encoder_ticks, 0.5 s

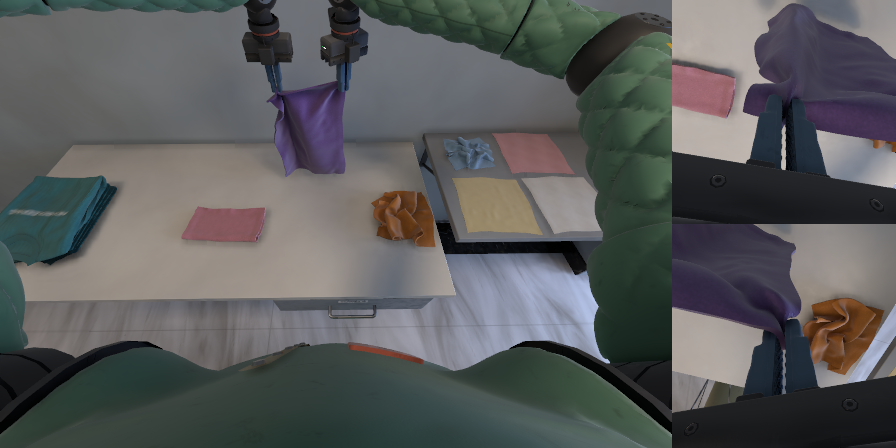R joints 92 27 -86 93 89 -94 33, 831 -20 1225, 5 0 -100, 53 -84 3, 5. L joints 109 38 -110 98 101 -79 56, 832 166 1222, 5 0 -100, -1 -100 0, 6. Torso joints 832. Base. Head 0 56. Camera 140 2 1578, 55 0 -84, 0 -100 0
3092,2360,1071,3107,3058,983,2425,5,3286,2484,799,3158,3194,1150,2680,6,832,0,0,2048,2048,2686

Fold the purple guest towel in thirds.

3049,2403,1039,3242,2943,1047,2545,7,3264,2533,762,3297,3053,1243,2798,7,832,0,0,2048,2048,2686
